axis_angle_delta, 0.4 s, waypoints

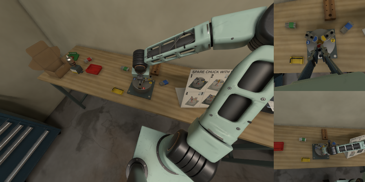R 419 261 1006, 42 7 -91, 19 -98 1, 12. Base. Camera -13 156 1516, 52 17 -84, 31 -95 0

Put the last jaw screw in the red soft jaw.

position: 0.0 0.0 -0.4; rotation: 0.89 -0.46 0.05 0.7; gripper: 0.0
base: 0.0 0.0 0.0
